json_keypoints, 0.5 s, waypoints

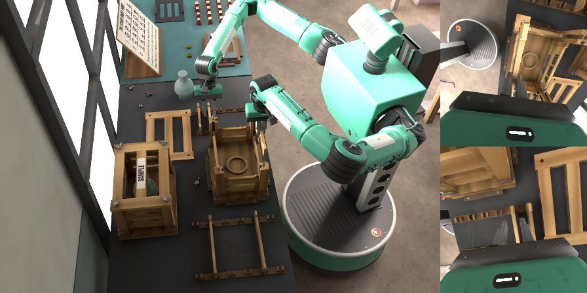R 575 -291 90, 9 33 -94, 96 -27 -1, 28. L 484 4 254, 0 0 -100, 96 -26 0, 8. Base. Camera 980 956 1472, -21 -60 -77, -93 36 -2
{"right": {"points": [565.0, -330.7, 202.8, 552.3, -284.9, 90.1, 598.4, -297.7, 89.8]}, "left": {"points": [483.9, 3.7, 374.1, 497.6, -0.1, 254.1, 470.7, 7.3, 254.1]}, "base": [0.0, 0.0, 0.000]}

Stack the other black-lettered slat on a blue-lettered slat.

{"right": {"points": [564.9, -330.9, 202.8, 552.2, -285.1, 90.0, 598.3, -297.8, 89.8]}, "left": {"points": [484.3, 4.1, 296.4, 494.1, 1.2, 176.5, 474.9, 6.5, 176.4]}, "base": [-0.1, 0.1, 0.000]}
